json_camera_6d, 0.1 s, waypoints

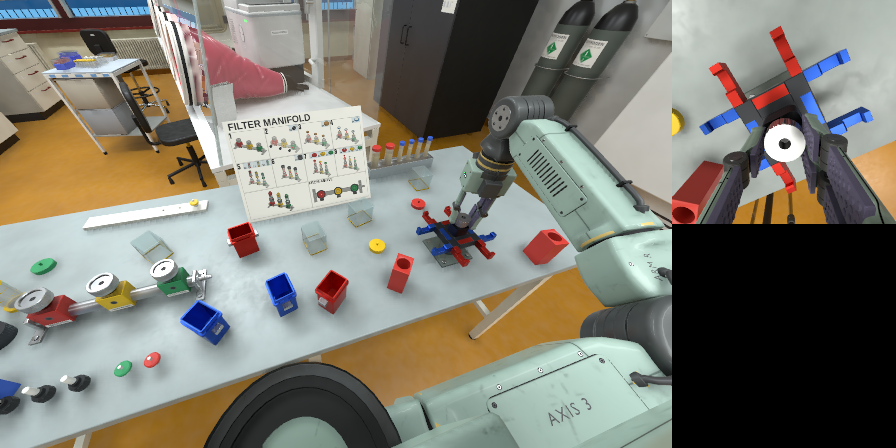R 318 -17 595, -1 69 72, 98 14 -12, 33. Base. Head -17 46. Camera 548, 0 -70 -72
{"arm": {"position": [0.318, -0.017, 0.595], "rotation": [0.185, -0.709, 0.681, 0.983, 0.139, -0.122], "gripper": 0.033}, "base": [0.000, 0.000, 0.000], "head": [-0.298, 0.801]}

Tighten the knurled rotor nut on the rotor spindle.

{"arm": {"position": [0.319, -0.016, 0.595], "rotation": [0.645, -0.549, 0.531, 0.764, 0.475, -0.437], "gripper": 0.000}, "base": [0.000, 0.000, 0.000], "head": [-0.297, 0.801]}
